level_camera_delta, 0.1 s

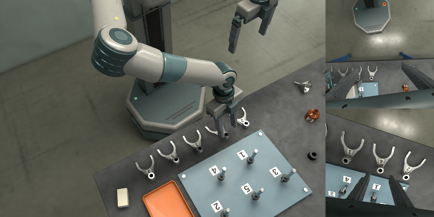R 182 904 446, 17 96 -23, 81 0 59, 55. L 246 679 671, 0 100 0, 83 0 56, 128. Camera 979, -6 86 51, 100 7 0

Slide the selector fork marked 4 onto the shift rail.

R500504500 L500500500500500500500
